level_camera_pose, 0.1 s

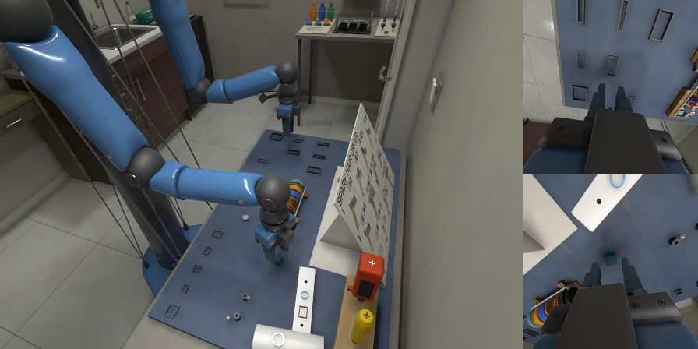R -11 662 420, 0 100 0, -72 0 -70, 40. L 52 613 899, 0 100 0, -36 0 -93, 22. Base. Camera 1566, -5 68 74, 100 8 0
R497666355500600500428500430040 L513653475500600500464500407022 B500500500

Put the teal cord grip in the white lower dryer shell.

R497666355500600499428500430040
